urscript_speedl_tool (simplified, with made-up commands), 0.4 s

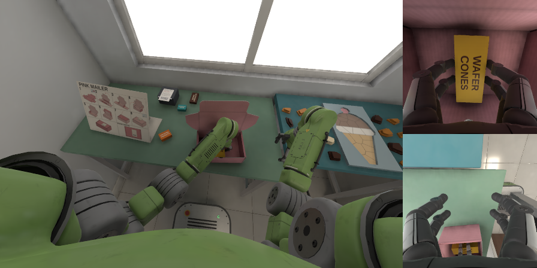R 401 633 297, 0 100 0, -11 0 -99, 81, tips 19 -49 147, 18 48 147, -18 49 147, -18 -49 147. L 102 717 359, 0 99 16, 100 0 -2, 54, tips 19 36 146, 18 -34 146, -18 -35 147, -18 36 147. Base. Head 6 58. Camera 1556, 0 85 53, 100 0 0

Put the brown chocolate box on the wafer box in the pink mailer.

right: speedl(in_tool([0.000, 0.001, 0.000, 0.00, 0.00, 0.00]), a=5)
right: rq_move(89)
right: set_thumb([0.000, 0.000, 0.000])
right: set_index([0.000, 0.000, 0.000])
right: set_middle([0.000, 0.000, 0.000])
right: set_ring([0.000, 0.000, 0.000])
left: speedl(in_tool([0.003, -0.022, -0.159, 0.00, 0.00, 0.00]), a=5)
left: rq_move(92)
left: set_thumb([0.000, 0.028, 0.000])
left: set_index([0.000, -0.031, 0.000])
left: set_middle([0.000, -0.030, 0.000])
left: set_ring([0.000, 0.030, 0.000])
set_base([0.000, 0.000, 0.000])
set_head([0.00, 0.00])
